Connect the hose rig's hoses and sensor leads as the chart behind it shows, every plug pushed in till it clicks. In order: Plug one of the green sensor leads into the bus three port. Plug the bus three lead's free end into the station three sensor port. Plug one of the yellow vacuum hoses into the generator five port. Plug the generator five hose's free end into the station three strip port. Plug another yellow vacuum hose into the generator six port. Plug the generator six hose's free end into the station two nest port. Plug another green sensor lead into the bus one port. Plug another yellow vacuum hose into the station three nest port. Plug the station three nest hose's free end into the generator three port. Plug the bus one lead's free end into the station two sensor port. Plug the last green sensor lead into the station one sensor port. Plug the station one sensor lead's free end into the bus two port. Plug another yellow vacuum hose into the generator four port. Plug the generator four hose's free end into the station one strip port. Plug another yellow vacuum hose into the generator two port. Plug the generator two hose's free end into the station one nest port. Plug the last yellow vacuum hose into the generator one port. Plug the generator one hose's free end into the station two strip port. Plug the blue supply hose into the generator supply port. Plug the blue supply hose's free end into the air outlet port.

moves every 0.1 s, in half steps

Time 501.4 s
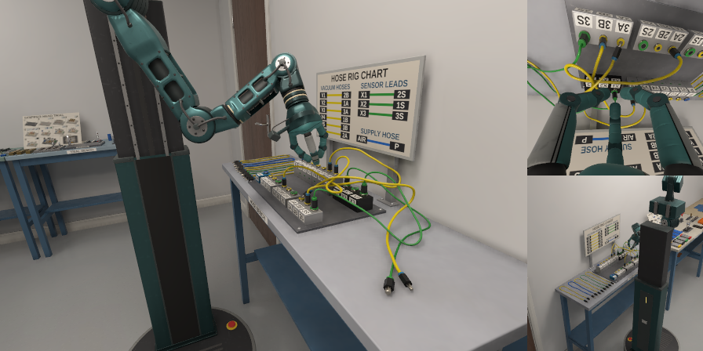C518 R533547431529593524497476597018t500482652i515509653m485509653e457520432

R508504497485474521500
R507504496487476525500
R507504496487478525500
R506504499488478526500
R507506500489480528500
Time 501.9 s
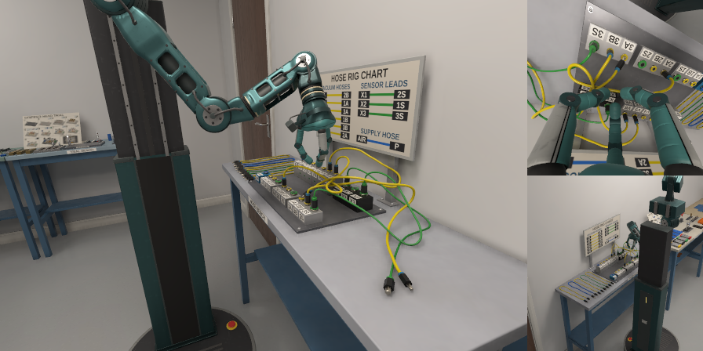C518 R534548430502599516480485597018t500482652i515509653m485509653e468513434

R506508499489480528500
R506508499491480527500
R504508500492480521500
R503508501492482517500
R500514500493486511500
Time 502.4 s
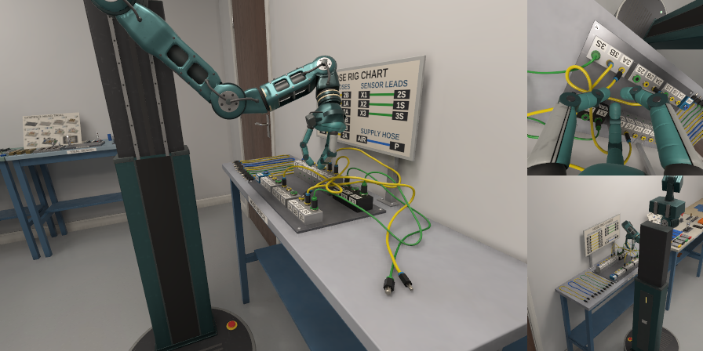C518 R535551430478597506466487593018t500482652i515509653m485509653e477506436

R500518500497490507500
R500516500
R500506500
R500500500500500500500
hold
hold
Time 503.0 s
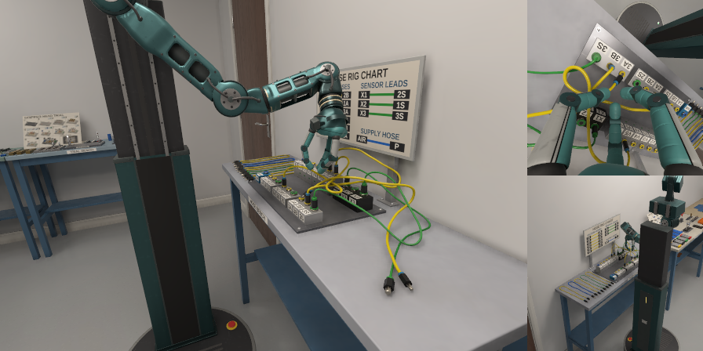C518 R535553430474597503462487591018t500482652i515509653m485509653e478505437

R497520502499500503500
R493540507499500506500
R492550510
R491548508500500504500
R492538505
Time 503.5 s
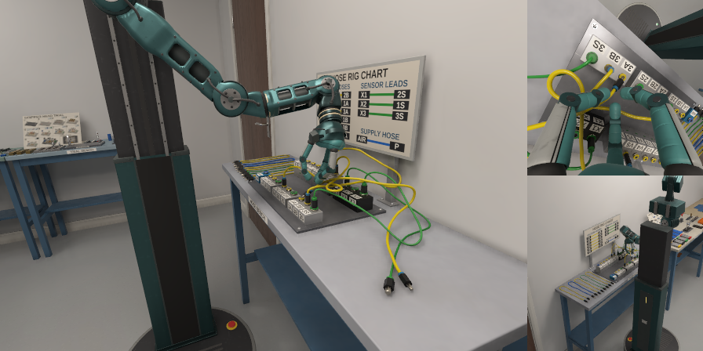C518 R533563431470595503462486591018t500482652i515509653m485509653e478505437

R492526503
R496514500
hold
R500500500
hold
hold
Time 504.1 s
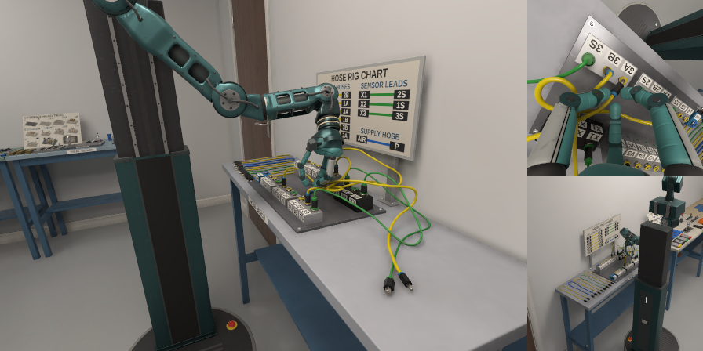C518 R532566431470595503462485591018t500483652i515509653m485509653e477506437

R503506501500496504500
R504510502501492509500
R505512504501490513500
R505514504502488515500
R505514504501488513500
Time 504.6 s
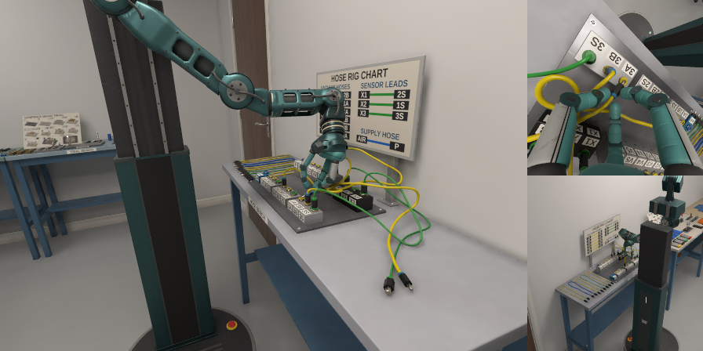C518 R533569432461592502457481588018t500483652i515509653m485509653e483500438

R504512502500492512500t500500501
hold
R500500500500498500500
hold
R497500499500500500500
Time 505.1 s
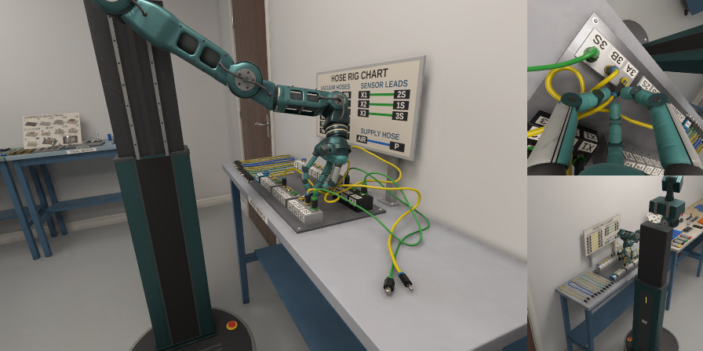C518 R533570432457590500455479587018t500483653i515509653m485509653e487494439

R500500500
hold
hold
R502504499
R503506498t500504500i497498500m503498500
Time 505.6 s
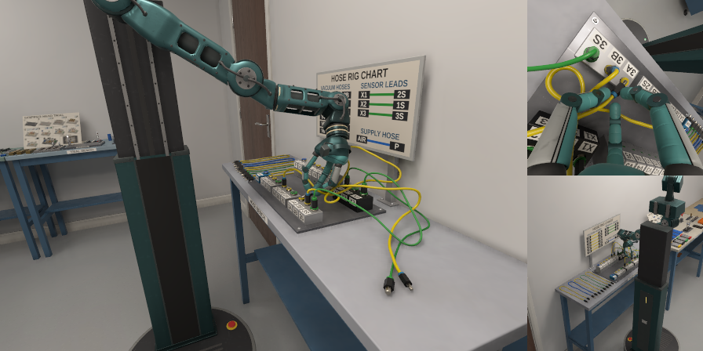C518 R533571432457590500455478587018t500483653i515509653m485509653e488493439

R503504498t500506500i495497500m505497500
R502502499t500506500
Rt500502499i498499499m501499499
Rt500506497i492496496m507496496
Rt500508496i491495495m508495495
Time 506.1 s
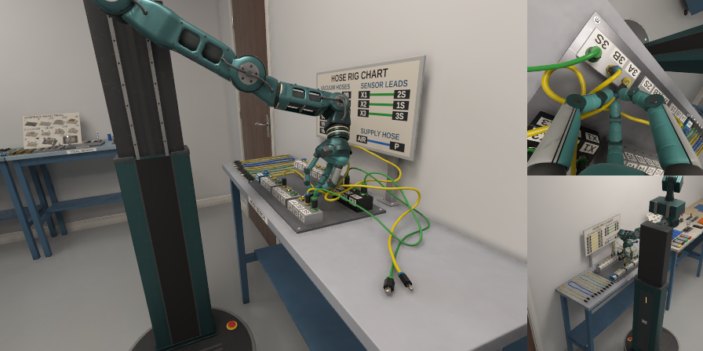C518 R533571432457590500455478587009t500488653i512507653m489506652e490491439

R500500500t500507497m508495496
R500496500m507496497
R500492500
R497486499
R496478500
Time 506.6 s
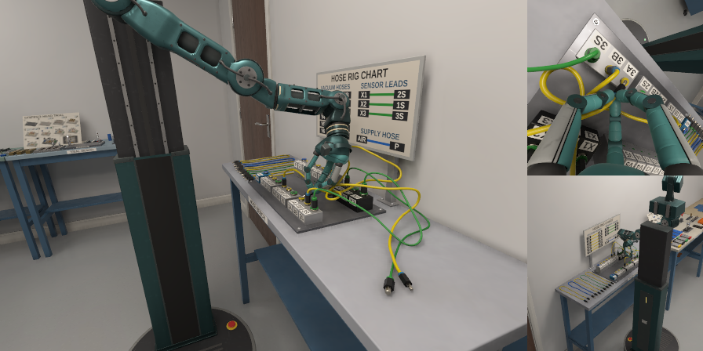C518 R533569432457590500455478587004t500490652i508505651m491505652e488494439

R491472501
R488470500i497498499
R493480500
R497492499
hold
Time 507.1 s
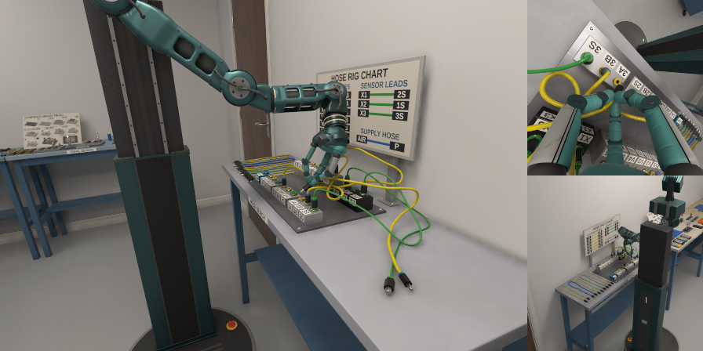C518 R532564432457590500455479587002t500490652i506503650m491505652e484499439

hold
hold
hold
hold
R496496500499500491500
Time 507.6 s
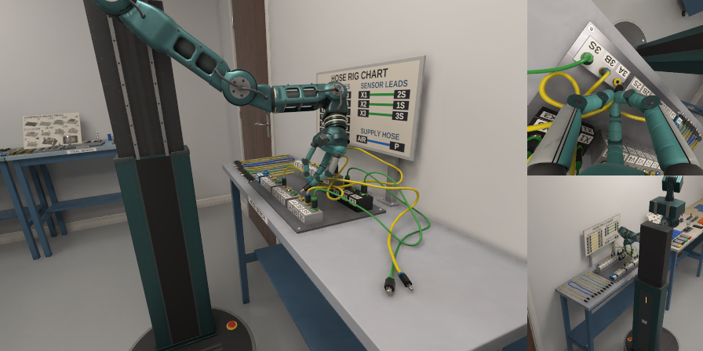C518 R532564432457590500455478587002t500490652i506503650m491505652e484499439

R491494501498500482500
R484494501500500477500
R483492499499500472500
R483492499499500468500
R484494501498500466500
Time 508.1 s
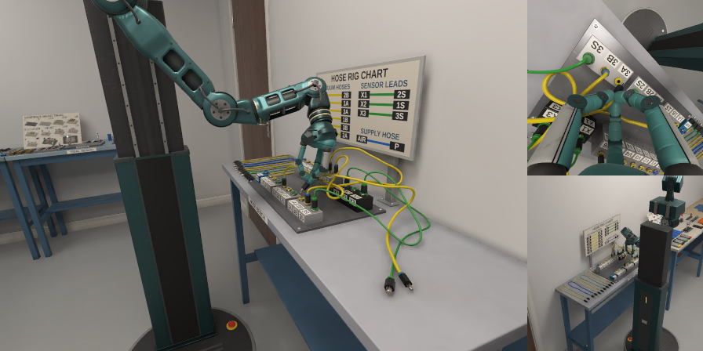C518 R529562432479598499451490587002t500490652i506503650m491505652e468513438

R484494501499500465500
R484496501499500465500
R484498501499500465500
R481498500498502466500
R481498500497502464500
